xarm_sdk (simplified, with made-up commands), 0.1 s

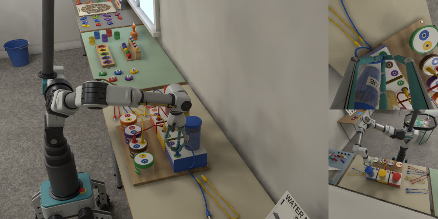R 560 -429 140, 0 0 -100, -49 87 0, 4, tips 0 -9 199, 7 5 199, -7 4 198. Base. Camera 163 -1726 1224, 22 81 -54, 96 -28 -3
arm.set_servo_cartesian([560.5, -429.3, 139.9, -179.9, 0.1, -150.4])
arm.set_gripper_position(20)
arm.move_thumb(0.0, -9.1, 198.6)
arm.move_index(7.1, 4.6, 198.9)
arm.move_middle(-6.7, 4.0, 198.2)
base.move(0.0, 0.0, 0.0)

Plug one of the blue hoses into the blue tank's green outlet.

arm.set_servo_cartesian([558.1, -432.6, 120.1, -180.1, -0.3, -150.4])
arm.set_gripper_position(0)
arm.move_thumb(0.0, -3.8, 197.3)
arm.move_index(-0.2, -0.3, 196.5)
arm.move_middle(0.1, 0.0, 196.2)
base.move(-0.1, -0.1, 0.0)
